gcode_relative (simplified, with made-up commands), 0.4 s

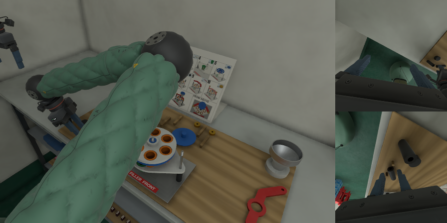R 643 62 51, 13 -42 -90, 95 30 0, 33. L 714 405 238, 0 0 -100, 0 -100 0, 110. Base. Camera 167 -450 647, 75 24 -62, 33 -94 4

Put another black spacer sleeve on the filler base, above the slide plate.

T1 G91 G1 X2.5 Y-10.6 Z-17.2
